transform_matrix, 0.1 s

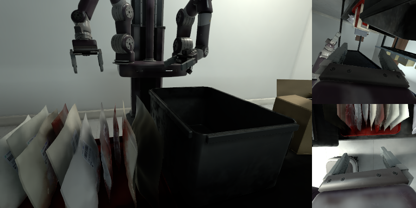R 308 -358 305, 42 10 -90, 15 -99 -4, 94. L 336 25 325, 42 -86 -29, 89 46 -5, 94. Camera 1060 -272 394, -91 27 -32, 27 96 3
right matrix: 0.894 0.150 0.422 0.308 0.118 -0.988 0.102 -0.358 0.433 -0.041 -0.901 0.305; gripper: 0.094
left matrix: -0.177 0.888 0.424 0.336 0.237 0.457 -0.857 0.025 -0.955 -0.051 -0.292 0.325; gripper: 0.094

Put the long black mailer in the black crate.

right matrix: 0.889 0.184 0.420 0.310 0.156 -0.983 0.101 -0.359 0.431 -0.024 -0.902 0.304
left matrix: -0.201 0.879 0.433 0.338 0.257 0.473 -0.842 0.022 -0.945 -0.058 -0.321 0.324; gripper: 0.090
